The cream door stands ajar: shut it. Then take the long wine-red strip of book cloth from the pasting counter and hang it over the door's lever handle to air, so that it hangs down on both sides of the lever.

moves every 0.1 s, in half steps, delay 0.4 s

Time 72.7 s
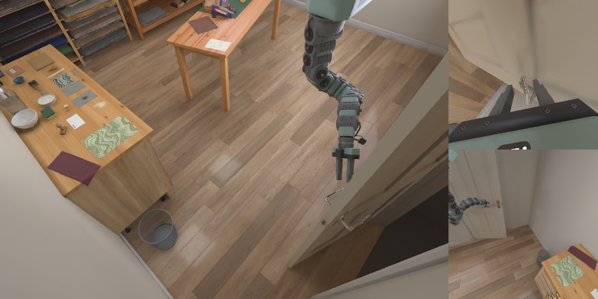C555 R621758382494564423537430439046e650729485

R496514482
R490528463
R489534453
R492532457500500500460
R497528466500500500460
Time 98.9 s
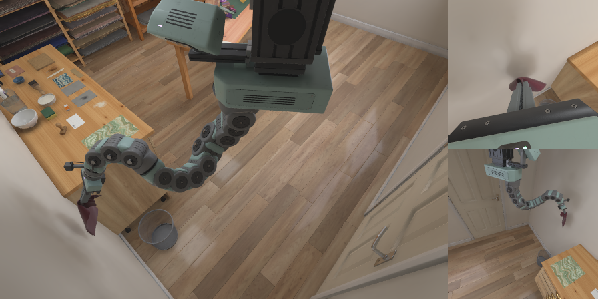C555 R351722346447579469449500586002e430694358

B467451581
B468452580
B469454577
B470456574
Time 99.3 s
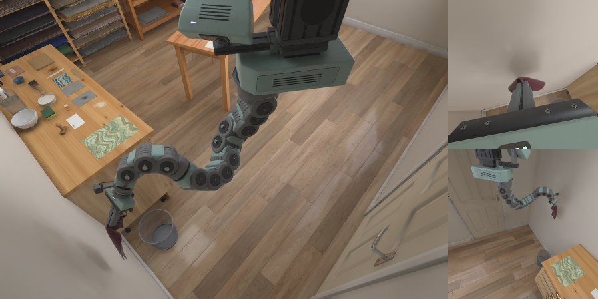C555 R387722323457579456429500570002e460694355

B472458570
B473460566
B475463561
B477467555
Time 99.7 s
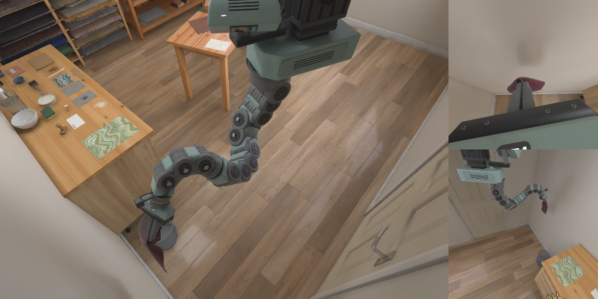C555 R426722310469579447414500551002e489694359

B479471549
B482475543
B484478537
B487482530
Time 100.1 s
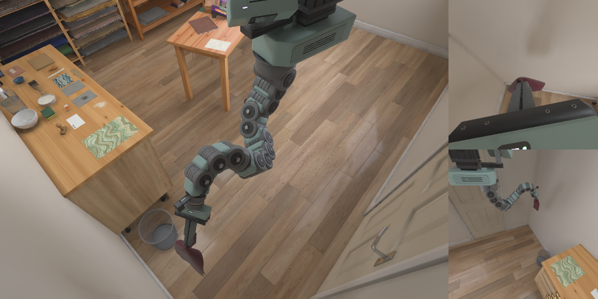C555 R459722307480579442406500533002e512694368

B490487523
B494492516
B497496508
hold
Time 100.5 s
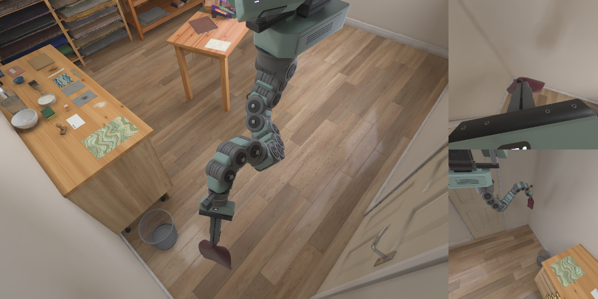C555 R480722309487579440402500521002e526694376

hold
hold
hold
hold
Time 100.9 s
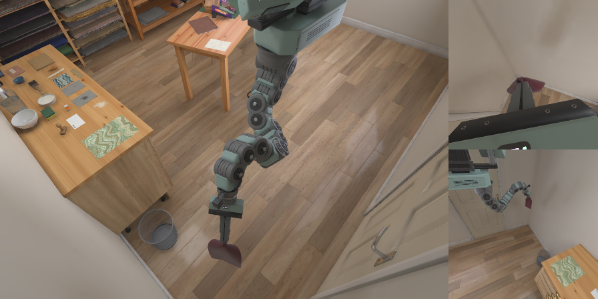C555 R487722309490579439401500517002e531694379

hold
hold
hold
hold
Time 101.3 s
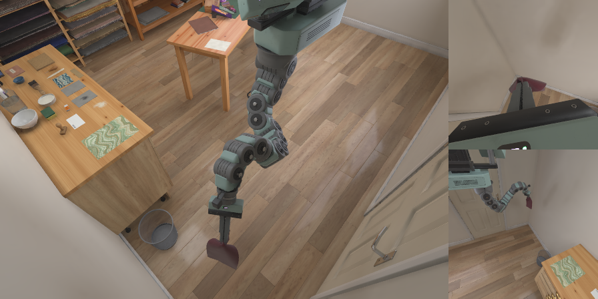C555 R486722309490579439401500517002e531694379

hold
hold
hold
hold
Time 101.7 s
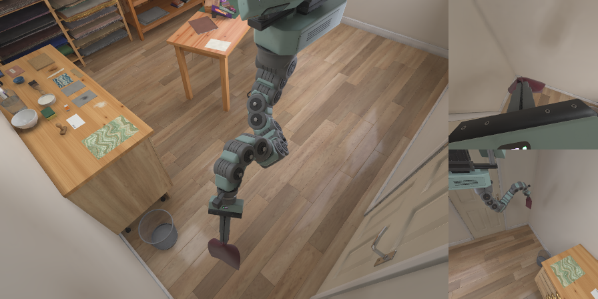C555 R486722309490579439401500517002e531694379

hold
hold
hold
hold
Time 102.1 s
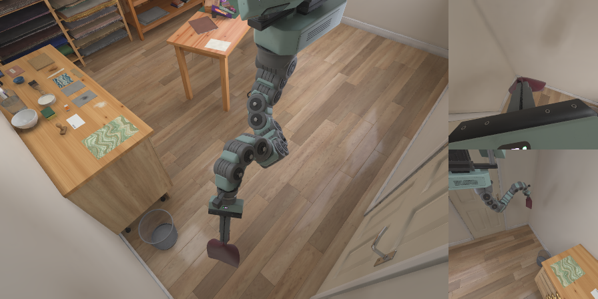C555 R486722309490579439401500517002e531694379

hold
hold
R529500497500494500500
R561502494500488500500
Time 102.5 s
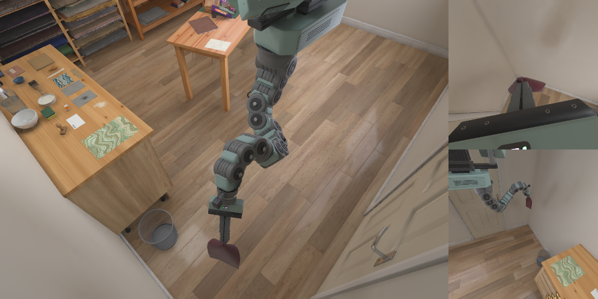C555 R486722309490579439401500517002e531694379

R599504490502482501500
R621504488502478501500
R634502486502476501500
R635504491500476500500
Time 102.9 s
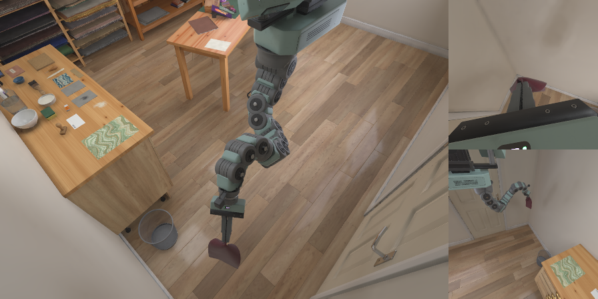C555 R490722309492578439401500514002e532694379

R638504494501476498500
R639504501503474499500e577506513
R639502508502474501500
R637502511500474500500
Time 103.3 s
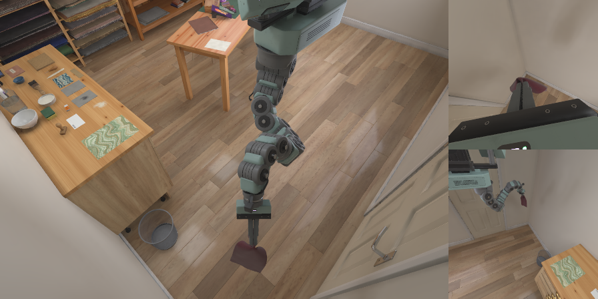C555 R515722306500579439400499499002e548693381

R637506518501474498500
R637504524500474500500
R634504531500472500500
R634502538500472500500
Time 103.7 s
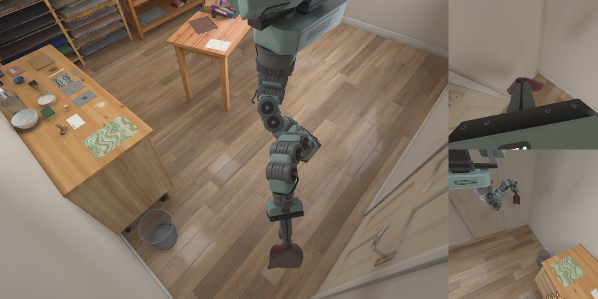C555 R544723307511579440402500481002e565693384

R631502545500474500500
R631502550501474498500
R626504556503474499500
R620504560502474501500
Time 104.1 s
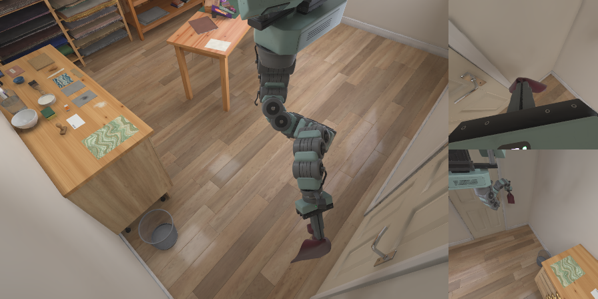C555 R573724312523579443407500462002e581690393

R618504566500474500500
R614506566500474500500
R610510571502474501500
R605510572502474501500
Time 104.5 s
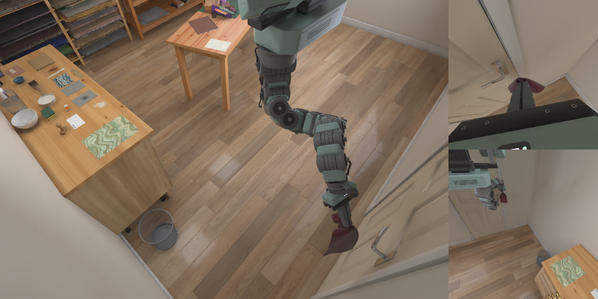C555 R600724323533580449416500446002e595689404

R602510575502474501500
R599510576500474500500
R597510577500476500500
R596512572502476501500
